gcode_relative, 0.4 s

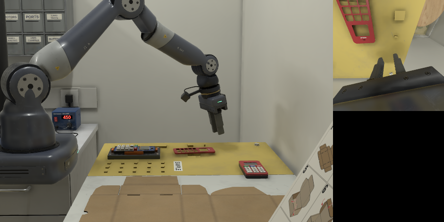R 612 287 63, 21 8 -97, -36 93 0, 28. Base. Camera 436 -1267 393, 0 99 -17, 100 0 -1

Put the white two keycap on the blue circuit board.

G91 G1 X102.1 Y23.6 Z-7.9 A-0.7 B-3.7 C8.3 S28.3
